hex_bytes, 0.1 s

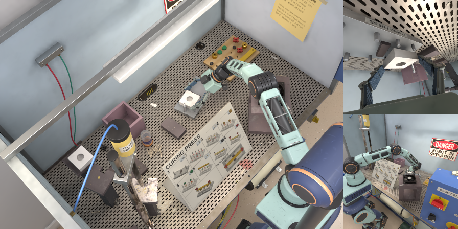R -62 1674 1081, -71 69 -16, 21 -1 -98, 111. Base. Camera 1746, -8 86 51, 100 9 0

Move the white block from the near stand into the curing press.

815801811800800800447800800800
